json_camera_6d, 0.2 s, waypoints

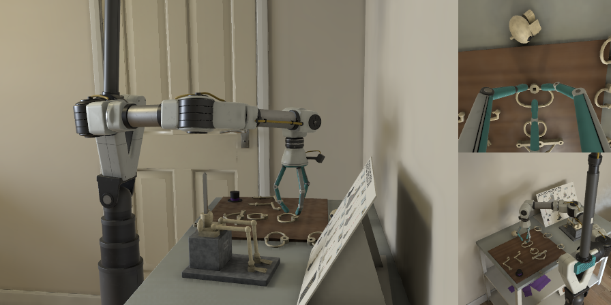R 211 184 1625, 2 99 15, -71 13 -69, 35, tips 0 -24 200, 20 11 199, -20 12 199. Camera 485, -3 -99 -16
{"arm": {"position": [0.211, 0.184, 1.625], "rotation": [0.705, 0.094, -0.703, -0.708, 0.125, -0.695], "gripper": 0.035, "thumb": [0.000, -0.024, 0.200], "index": [0.020, 0.011, 0.199], "middle": [-0.020, 0.012, 0.199]}}

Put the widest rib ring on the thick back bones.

{"arm": {"position": [0.212, 0.208, 1.629], "rotation": [0.714, 0.093, -0.694, -0.700, 0.129, -0.702], "gripper": 0.035, "thumb": [0.000, -0.024, 0.200], "index": [0.021, 0.012, 0.199], "middle": [-0.021, 0.012, 0.199]}}
